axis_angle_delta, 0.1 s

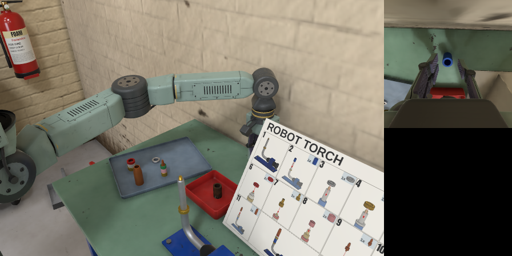R 794 -350 59, 0 0 -100, -31 -95 0, 44. Base. Camera -3 -650 673, 71 49 -51, 53 -84 -7

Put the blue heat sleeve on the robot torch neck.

position: -0.1 0.1 -1.6; rotation: -0.76 0.65 -0.02 0.1; gripper: 4.4
base: 0.0 0.0 0.0
